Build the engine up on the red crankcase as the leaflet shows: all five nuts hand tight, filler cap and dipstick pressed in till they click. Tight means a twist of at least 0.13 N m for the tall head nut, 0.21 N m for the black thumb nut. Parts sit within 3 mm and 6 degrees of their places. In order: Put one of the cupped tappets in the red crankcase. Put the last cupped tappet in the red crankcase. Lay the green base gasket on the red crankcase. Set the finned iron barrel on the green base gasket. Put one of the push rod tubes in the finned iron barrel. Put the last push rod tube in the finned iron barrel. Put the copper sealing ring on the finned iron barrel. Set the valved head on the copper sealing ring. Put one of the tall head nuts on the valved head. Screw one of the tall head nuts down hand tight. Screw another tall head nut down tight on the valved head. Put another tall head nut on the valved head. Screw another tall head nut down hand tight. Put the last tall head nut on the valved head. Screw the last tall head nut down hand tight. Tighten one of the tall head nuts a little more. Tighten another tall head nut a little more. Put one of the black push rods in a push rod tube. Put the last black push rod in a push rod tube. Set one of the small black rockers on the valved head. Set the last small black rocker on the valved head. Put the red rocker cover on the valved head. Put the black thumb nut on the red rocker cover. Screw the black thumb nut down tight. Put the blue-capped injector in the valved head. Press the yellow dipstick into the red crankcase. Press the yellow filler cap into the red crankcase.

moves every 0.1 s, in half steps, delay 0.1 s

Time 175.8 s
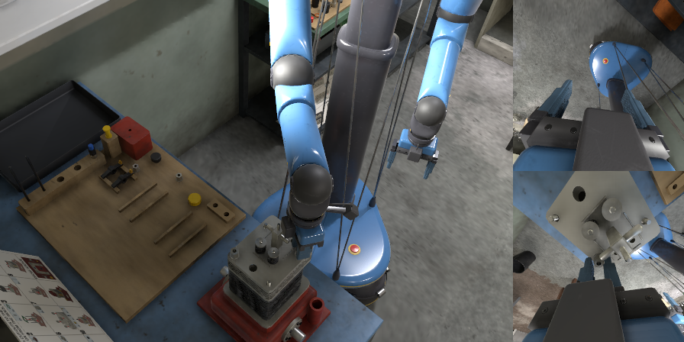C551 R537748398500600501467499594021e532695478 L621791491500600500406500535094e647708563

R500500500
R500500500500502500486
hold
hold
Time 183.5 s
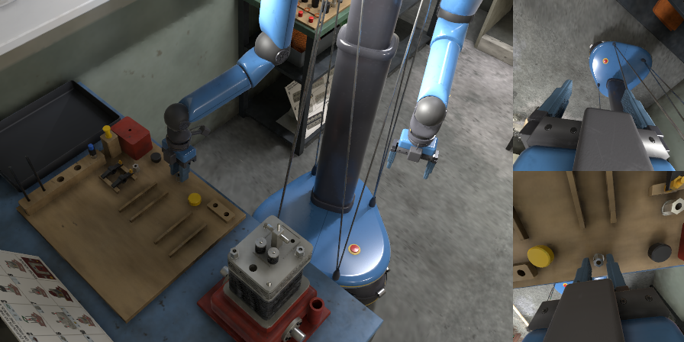C551 R456813499493599493425500566023e523727544 L621791491500600500406500535094e647708563

hold
hold
R500500500500500500494
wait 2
R503476495500498500500
R509452487500496500500
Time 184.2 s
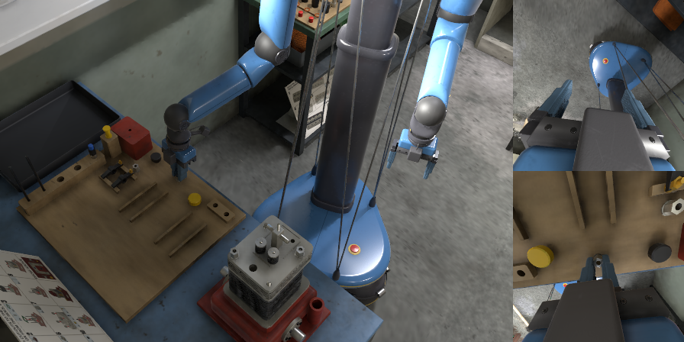C551 R456811499493599493425500566016e523727545 L621791491500600500406500535094e647708563

R525440465500490500500
R539440446500482500500
R548440433498478499500
R553440428499478497500
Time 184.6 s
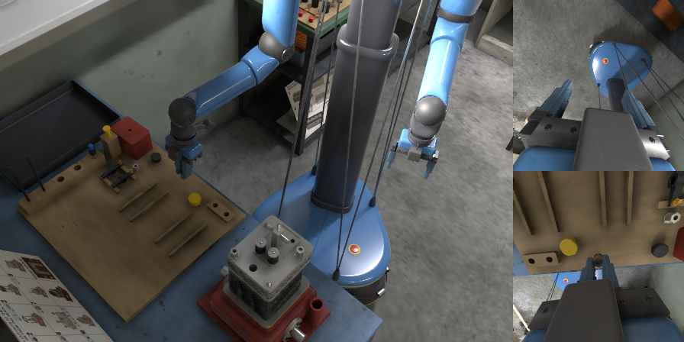C551 R464798488493599492417499556016e526727546 L621791491500600500406500535094e647708563

R552440426501476498500
R552442426500476500500
R552442426498476499500
R553440424499476497500
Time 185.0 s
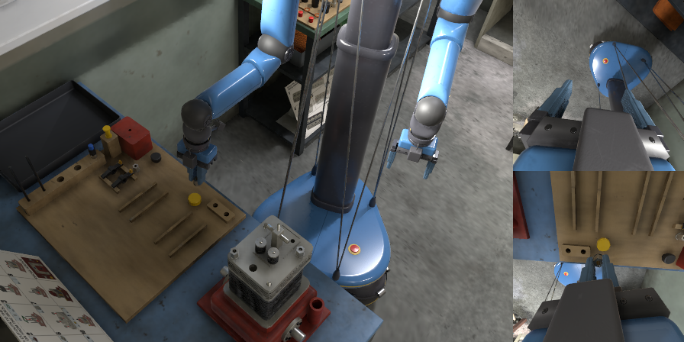C551 R476785473495599491409499541016e524727544 L621791491500600500406500535094e647708563

R553440424501478498500
R553440424500478500500
R552440426498476499500
R552440426499476497500
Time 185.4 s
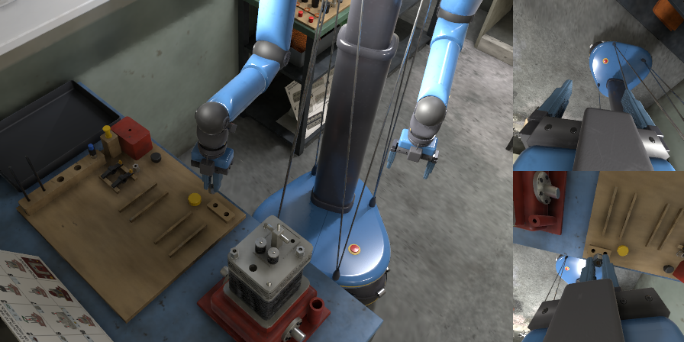C551 R488772456497599490403499524016e521726535 L621791491500600500406500535094e647708563

R552440426501476498500
R554440427500478500500
R554440427500478500500
R552440426500476500500
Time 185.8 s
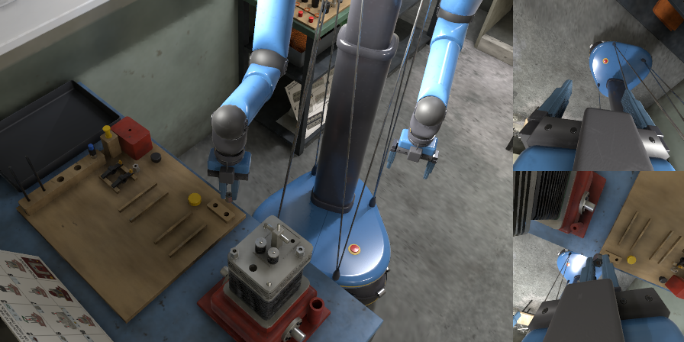C551 R500759440498599490400499507016e520723521 L621791491500600500406500535094e647708563

R552440426501476498500
R553440428501478498500
R551440427498478499500
R549444431496478500500
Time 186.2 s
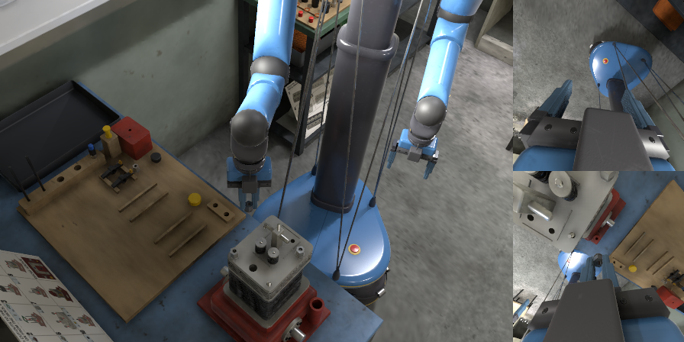C551 R512746424501600490401500490016e521716504 L621791491500600500406500535094e647708563

R539464446498482499500
R528484463500488500500
R516500479500494500500
R506508492500498500500
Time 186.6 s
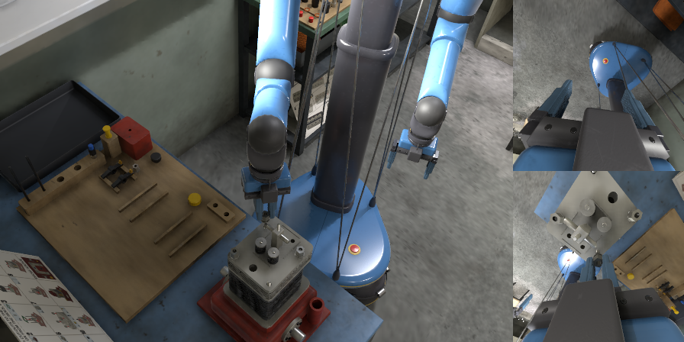C551 R519741416501600490402499480016e523711496 L621791491500600500406500535094e647708563

R500510500
R499506502
hold
R500500500
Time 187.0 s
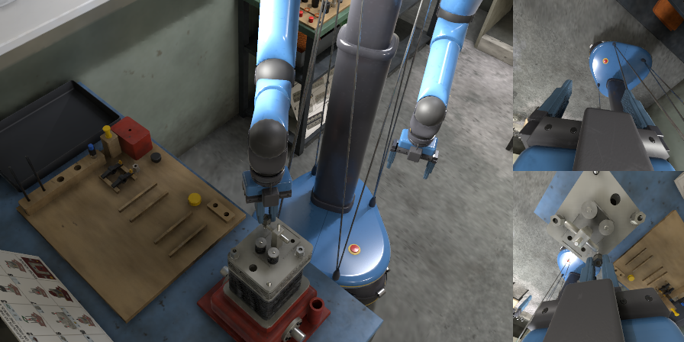C551 R519743415502599490402500480016e523711496 L621791491500600500406500535094e647708563

hold
R500500500
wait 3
R501502503
R500504504
R499506502
R500506500
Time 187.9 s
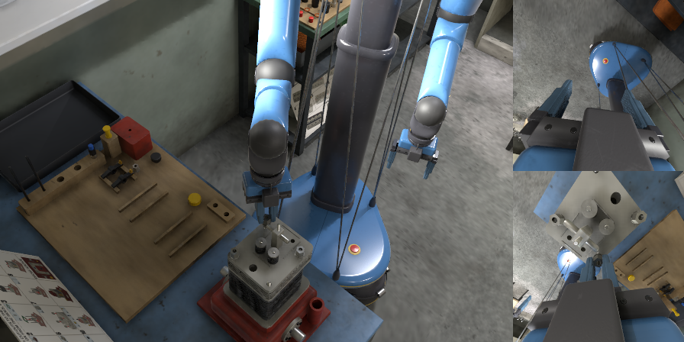C551 R519743416502599490402500480016e523712497 L621791491500600500406500535094e647708563

R500510500
R500512500
R499514502
R499512502
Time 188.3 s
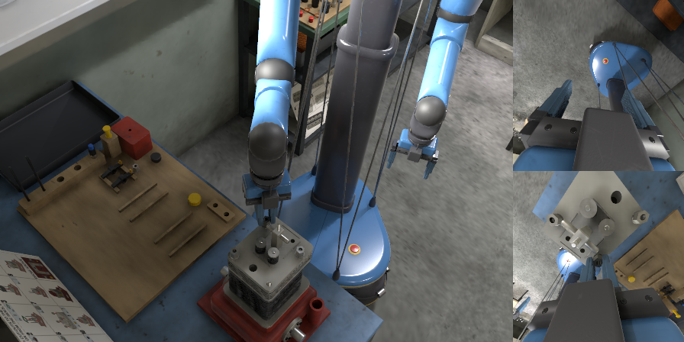C551 R519745416502599490402499480016e523712497 L621791491500600500406500535094e647708563

R501508503
R501504503502500501500
hold
hold
